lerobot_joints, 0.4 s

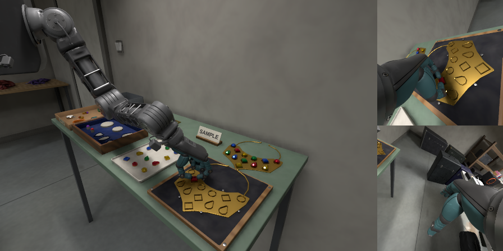R joints 23 -4 -56 120 -15 -115 49, 383 69 203, 0 0 -100, 100 0 0, 96, tips 15 -12 123, 21 106 124, 4 106 125, -13 107 122. L joints 13 21 10 84 -12 -80 55, 530 544 18, -1 0 -100, -38 -92 1, 6, tips 18 -31 106, 19 -60 109, 6 -45 63, -10 -43 56. Torso joints 439. Base. Camera 948 322 394, -83 40 -39, 44 90 -2
{"right_j1.pos": 23.4, "right_j2.pos": -3.9, "right_j3.pos": -56.5, "right_j4.pos": 120.2, "right_j5.pos": -14.9, "right_j6.pos": -115.1, "right_j7.pos": 49.1, "right_grip.pos": 100, "right_thumb_x.pos": 14.9, "right_thumb_y.pos": -12.0, "right_thumb_z.pos": 123.1, "right_index_x.pos": 21.1, "right_index_y.pos": 105.6, "right_index_z.pos": 124.2, "right_middle_x.pos": 3.9, "right_middle_y.pos": 106.3, "right_middle_z.pos": 125.3, "right_ring_x.pos": -12.5, "right_ring_y.pos": 106.7, "right_ring_z.pos": 121.6, "left_j1.pos": 13.1, "left_j2.pos": 21.4, "left_j3.pos": 10.2, "left_j4.pos": 83.8, "left_j5.pos": -11.8, "left_j6.pos": -80.0, "left_j7.pos": 55.1, "left_grip.pos": 6, "left_thumb_x.pos": 17.9, "left_thumb_y.pos": -31.3, "left_thumb_z.pos": 106.2, "left_index_x.pos": 19.2, "left_index_y.pos": -60.5, "left_index_z.pos": 108.7, "left_middle_x.pos": 6.2, "left_middle_y.pos": -44.6, "left_middle_z.pos": 62.6, "left_ring_x.pos": -9.9, "left_ring_y.pos": -43.4, "left_ring_z.pos": 55.6, "t1.pos": 439.1, "forward.pos": 0.0, "left.pos": 0.0, "turn_left.pos": 0.0}

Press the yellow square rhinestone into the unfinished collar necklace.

{"right_j1.pos": 23.3, "right_j2.pos": -3.9, "right_j3.pos": -56.5, "right_j4.pos": 120.3, "right_j5.pos": -14.9, "right_j6.pos": -115.1, "right_j7.pos": 49.1, "right_grip.pos": 100, "right_thumb_x.pos": 14.9, "right_thumb_y.pos": -12.0, "right_thumb_z.pos": 123.1, "right_index_x.pos": 21.1, "right_index_y.pos": 105.6, "right_index_z.pos": 124.3, "right_middle_x.pos": 3.9, "right_middle_y.pos": 106.3, "right_middle_z.pos": 125.3, "right_ring_x.pos": -12.6, "right_ring_y.pos": 106.7, "right_ring_z.pos": 121.6, "left_j1.pos": 9.4, "left_j2.pos": 20.4, "left_j3.pos": 12.1, "left_j4.pos": 91.0, "left_j5.pos": -13.3, "left_j6.pos": -85.4, "left_j7.pos": 57.1, "left_grip.pos": 16, "left_thumb_x.pos": 17.6, "left_thumb_y.pos": -25.9, "left_thumb_z.pos": 106.4, "left_index_x.pos": 18.1, "left_index_y.pos": -68.7, "left_index_z.pos": 107.8, "left_middle_x.pos": 6.2, "left_middle_y.pos": -43.6, "left_middle_z.pos": 69.9, "left_ring_x.pos": -9.9, "left_ring_y.pos": -41.9, "left_ring_z.pos": 61.7, "t1.pos": 439.5, "forward.pos": 0.1, "left.pos": 0.0, "turn_left.pos": 0.0}
